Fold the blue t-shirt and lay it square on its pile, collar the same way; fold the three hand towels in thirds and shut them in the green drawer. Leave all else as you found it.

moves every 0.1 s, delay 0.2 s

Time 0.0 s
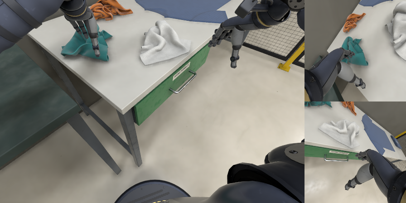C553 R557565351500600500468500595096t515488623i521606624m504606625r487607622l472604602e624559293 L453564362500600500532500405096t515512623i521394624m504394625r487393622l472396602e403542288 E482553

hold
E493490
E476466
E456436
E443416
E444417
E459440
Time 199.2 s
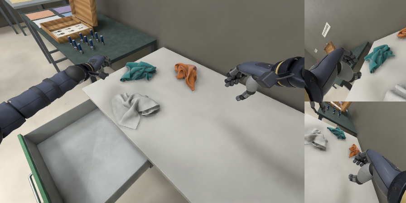C549 R568578335495598517474483595042t515518624i521575625m504575625r488576621l473578609e637555254 L442612406515586548484550415036t515479624i521428625m504428625r487427622l473425609e392579291 E500548

L498513492483509511500e512494512
L498506493487512510500e510493510
L499501493489514509500e509493509
L502499492491516506500
L504497492492517504500
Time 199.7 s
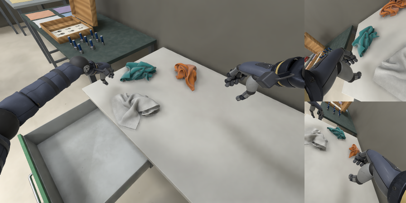C549 R568578335495598517474483595042t515518624i521575625m504575625r488576621l473578609e637555254 L441623401501599515466514407036t515479624i521428625m504428625r487427622l473425609e400577298 E500548

L506496492493517503500
L507494492495516501500
L507493493496515500500
L507493493497514500500
L507494494498513499500
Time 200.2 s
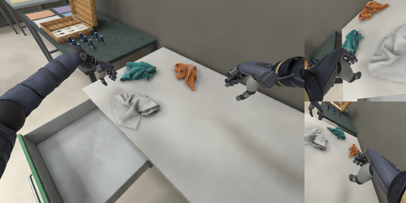C549 R568578335495598517474483595042t515518624i521575625m504575625r488576621l473578609e637555254 L445620396498600502437500423036t515479624i521428625m504428625r487427622l473425609e405573303 E500548

L506494495499511498500
L505495497500508499500e502495503
L503496498500506499500
L502498498499504499500
hold
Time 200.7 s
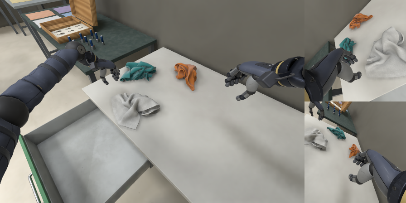C549 R568578335495598517474483595042t515518624i521575625m504575625r488576621l473578609e637555254 L448618394499600501424500435036t515479624i521428625m504428625r487427622l473425609e406572304 E500548

hold
hold
R491503501500502500500t500498500i500503500m500503500r500503500l500502500 Lt500505500i500494500m500495500r500495500l500495500
R482507502499503500500
R473511504498505500500
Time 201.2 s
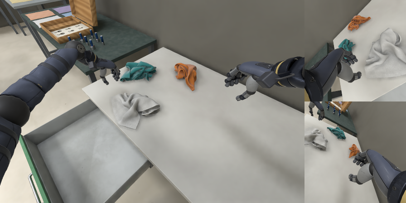C548 R566579335495598517475483595043t515518624i521575625m504575625r488576621l473578609e637556256 L448617394500600500422500437038t515480624i521427625m504427625r487426622l473424610e407571305 E500548

R466514506498506500500 L499501501
R463515506498506499500
R464515505498506499500 L500501500
R465516505499507500500 L500502500
R465517505499507500500 L500502500501500500500
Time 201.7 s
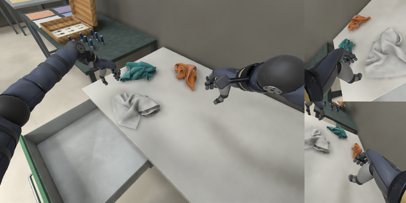C549 R551586337497599514484486598046t515516624i521578625m504578625r488578621l473580609e629563273 L448618394500600500422500437046t515484624i521422625m504423625r487422622l473420609e407571305 E500548

R465518505498506500500 L500502500
R465518505498506500500e467511531 L499503500
R466518506498506499500 L499503500
R467518506498506499500 L500503500
R467519505498507500500 L501503500
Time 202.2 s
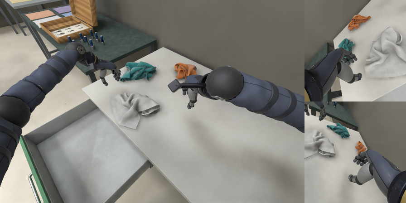C549 R532595340499599510496490599046t515516624i521578625m504578625r488578621l473580609e612572293 L448619394500600501422500437046t515484624i521422625m504423625r487422622l473420609e407572304 E500548

R467519505499507500500 L500504501
R467519506499506500500 L500504501
R467519506498506500500 L500504500
R467520506498506500500 L500504500
R468520506499506500500e464508509 L500504500
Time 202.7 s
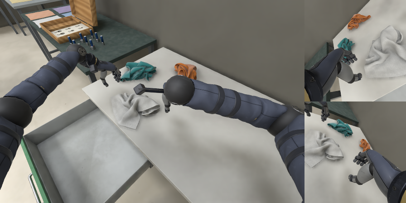C549 R512607344500600506510494599046t515516624i521578625m504578625r488578621l473580609e587580305 L448621394500600500422500437046t515484624i521422625m504423625r487422622l473420609e408573305 E500548

R466520506499506500500e463506508 L501505501
R463520507499506501500e460507506 L501507501
R462521508499506501500 L501509501
R463522508499506501500 L501511501
R466522507499506501500 L501513501
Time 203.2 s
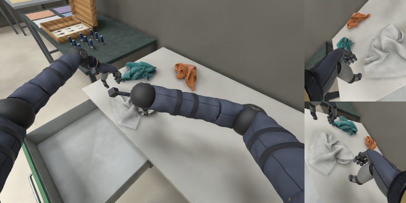C549 R494617347501600503520497598046t515516624i521578625m504578625r488578621l473580609e570584309 L448624395500600500422500437046t515484624i521422625m504423625r487422622l473420609e409574305 E500548

R470523506498506500500 L501514501
R478525505499506500500e474503497 L501515501
R486528503500505501500e484497500 L501518500
R494532502500503501500e493494502 L500525500
R498534501e496500500 L500530500
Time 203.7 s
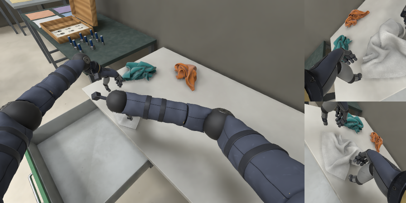C549 R479631350501600500531499595046t515516624i521578625m504578625r488578621l473580609e550588308 L449632395500600500422500437046t515484624i521422625m504423625r487422622l473420609e412577305 E500548

R500529500e498506497 L501527500
R500521500 L500521500
R500511500 L500511500
hold
hold
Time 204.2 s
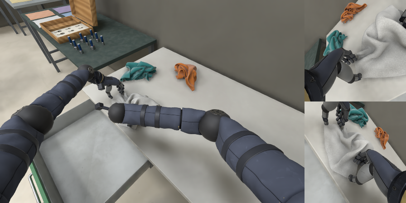C549 R477646351500600500533500594046t515516624i521578625m504578625r488578621l473580609e547588307 L448646395500600500422500437046t515484624i521422625m504423625r487422622l473420609e418582306 E500548

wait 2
R500501500 L500501500
R500502500 L500502500
R500502499 L501503500
R500502500 L501503500
R500502500 L500503500
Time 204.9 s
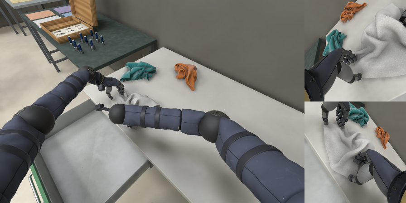C549 R477646351500600500533500594046t515516624i521578625m504578625r488578621l473580609e547589307 L448646395500600500422500437046t515484624i521422625m504423625r487422622l473420609e418582306 E500548

L499503500
R500501500 L500503499
R500502500 L500503499
hold
R500502500 L500503500i500500501
